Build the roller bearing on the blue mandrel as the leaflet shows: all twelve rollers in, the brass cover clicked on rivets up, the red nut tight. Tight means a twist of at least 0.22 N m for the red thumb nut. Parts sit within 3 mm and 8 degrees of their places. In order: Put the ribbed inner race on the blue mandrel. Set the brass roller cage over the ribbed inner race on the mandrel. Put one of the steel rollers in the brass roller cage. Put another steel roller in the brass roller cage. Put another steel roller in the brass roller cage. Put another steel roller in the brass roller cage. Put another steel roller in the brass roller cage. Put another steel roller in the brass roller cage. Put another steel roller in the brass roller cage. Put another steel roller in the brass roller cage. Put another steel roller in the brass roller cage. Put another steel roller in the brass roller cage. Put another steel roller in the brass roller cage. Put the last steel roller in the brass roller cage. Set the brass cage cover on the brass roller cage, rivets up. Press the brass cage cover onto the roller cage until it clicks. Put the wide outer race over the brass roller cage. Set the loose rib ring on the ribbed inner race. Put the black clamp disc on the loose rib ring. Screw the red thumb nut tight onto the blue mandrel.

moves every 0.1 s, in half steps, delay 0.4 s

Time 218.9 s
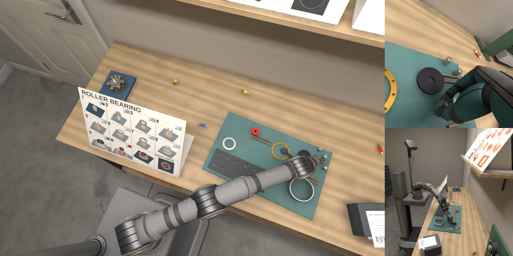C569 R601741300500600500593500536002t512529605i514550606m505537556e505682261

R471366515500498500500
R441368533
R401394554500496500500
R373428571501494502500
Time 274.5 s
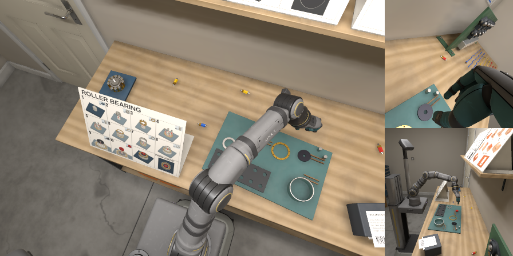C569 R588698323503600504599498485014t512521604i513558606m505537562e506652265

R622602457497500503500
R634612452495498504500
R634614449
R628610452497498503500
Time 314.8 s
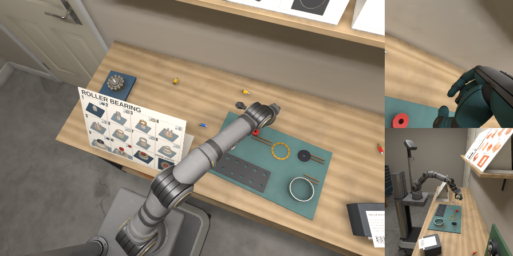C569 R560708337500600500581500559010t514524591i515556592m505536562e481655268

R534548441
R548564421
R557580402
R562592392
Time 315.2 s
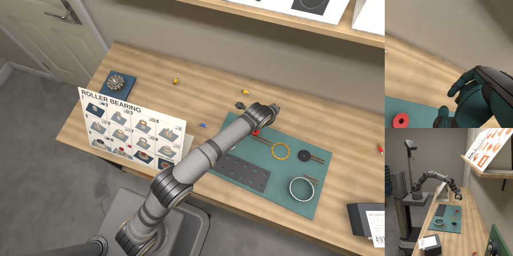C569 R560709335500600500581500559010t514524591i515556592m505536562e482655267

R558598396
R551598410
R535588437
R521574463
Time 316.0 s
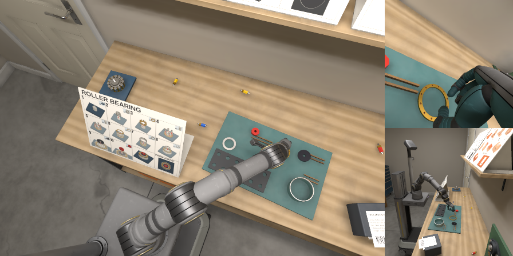C569 R574734311499600500581501559010t514524591i515556592m505536562e491658258

hold
hold
R501514502
R503528503
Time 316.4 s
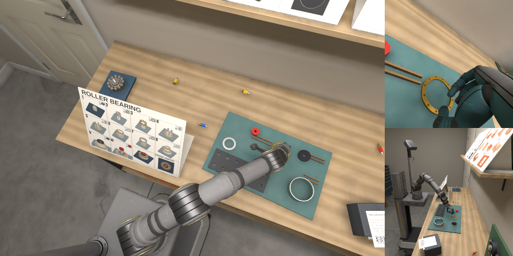C569 R574737310500600500581500559010t514524591i515556592m505536562e492659258

R503540503
R503546503
R503546503
R501544502
R501532502
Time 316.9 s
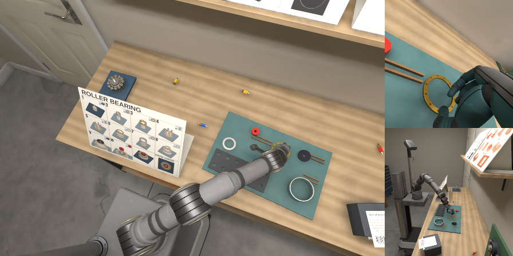C569 R575740311499600500581500559010t514524591i515556592m505536562e493660258

hold
hold
hold
hold
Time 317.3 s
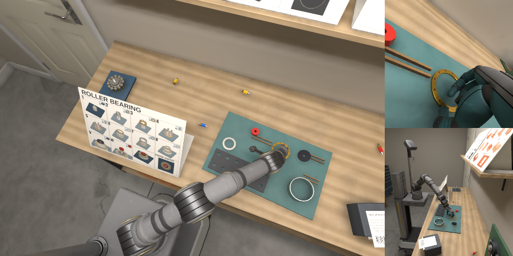C569 R575747311499600500581501559010t514524591i515556592m505536562e496663259

Rt500505500i500495500
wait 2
Ri500495500
Ri500495500
Rt500501500
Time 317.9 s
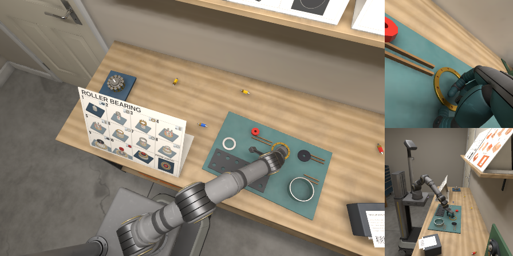C569 R575748311500600500581500559007t514526591i515554592m505536562e496663259

Rt500503500i500495500
Rt500504500i500495500
Rt500499500
Rt500502499i500498499
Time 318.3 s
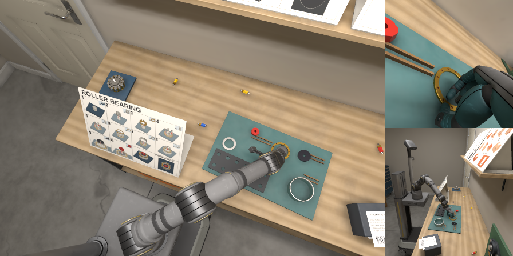C569 R575748311500600500581500559002t514529591i515549592m505536562e496663259

Rt501503497i501497497m500500499
Rt501505498i501496498m500500498
hold
Rm500500498
Rt501505498i501495498m500500498
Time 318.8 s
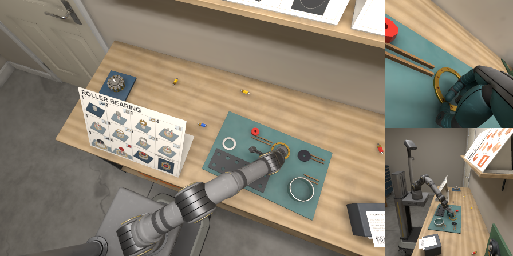C569 R575748311500600500581500559000t514530591i516546592m505536562e496663259

Rt501506497i501494497m500500498
hold
R498502501
Rt501508496i501493496m500500498
R498500501
R498498501t501509496i501491495
R498492501
R498486501t501510495i501490494m500501499
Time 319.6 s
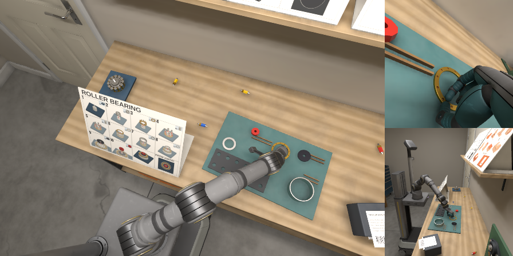C569 R575748311500600500581500559000t515530590i516546592m505537557e496663259

R500472500t501511494i501489493m500501498
R500454500
R491436487t502512493i502488492
R473424463
R449430430500502500500t503513493i503487491m500500499
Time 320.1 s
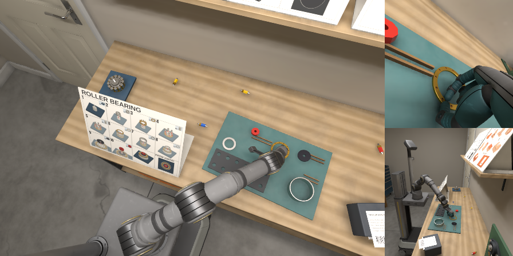C569 R575746311499600500581501559000t515530591i516546592m505537556e495663259

R426450400500504500500t503514492i503486490
R409472381500504500500
R400490367500504500500
R399504370
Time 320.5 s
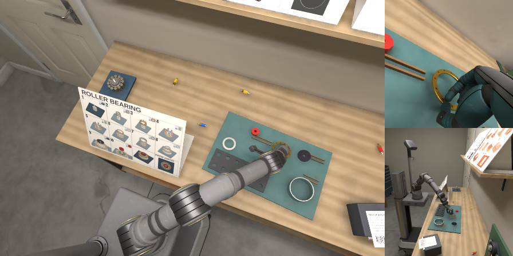C569 R572737307500600500581500559000t514531591i515546593m505538555e490656255

R407520379498504501500
R427536404
R450548437
R474546467
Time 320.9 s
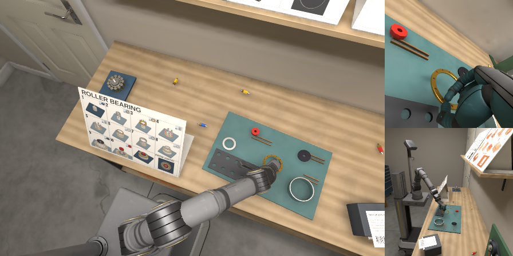C569 R558733289500600501582499557000t514531591i516546593m505537554e478645243

R490532485i503486489m500500499
R496518495
hold
hold
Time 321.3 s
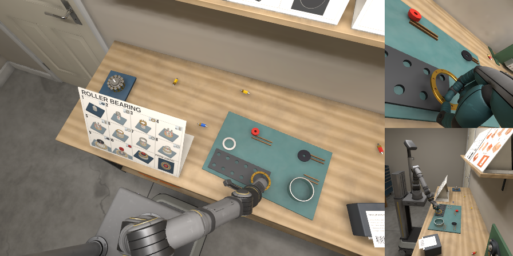C569 R549739277500600500583500556000t514531591i516546593m505537554e473642236

hold
hold
R506510498506488498500
R512516495514478495500
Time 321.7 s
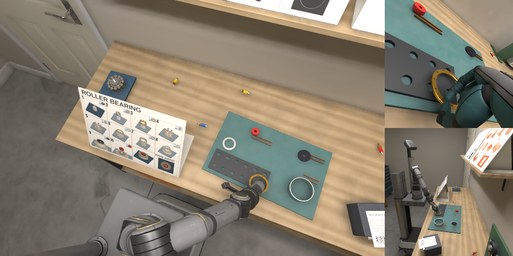C569 R548741276500600500583500556000t514531591i516546593m505537553e475642236

R516522491519476494500
R519520491516480494500
R514514495
R510508499
hold
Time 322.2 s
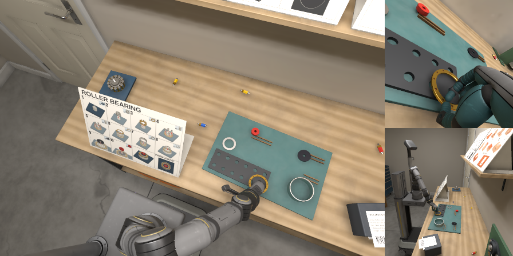C569 R549744276501600504578497562000t514531591i515546593m505537553e479645228

R501500502502500499500
R501500502
hold
hold
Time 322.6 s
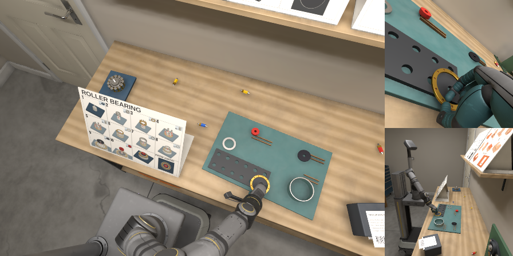C569 R551745275502600509575493566000t514531591i516546592m505537553e483649220

Rt503512494i503487491
Rt501505498i501494497
Rt500499500i500501500
hold
Rt500498500i500502500
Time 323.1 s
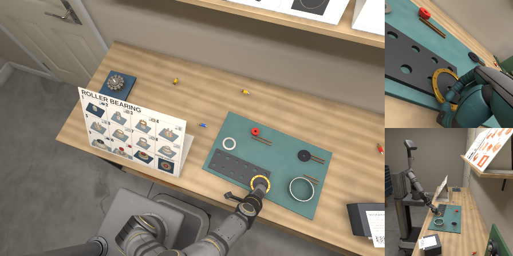C569 R551745275503600509575492566000t514530591i516546593m505537553e483649220

Rt500497500i500503500
Rt500494500i499508500m500499503
Rt500489500i499512499m500499506
Rt499485501i498515499m500499506
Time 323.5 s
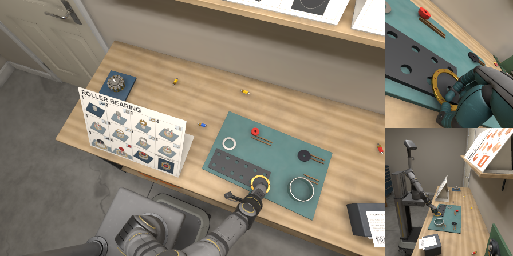C569 R551745275503600509575492566000t514530591i516546592m505537553e483649220

Rt499483503i498517500m500500505
Rt499484508i498517507m500500504
Rt500485511i499517513
Rt500482509i500514511
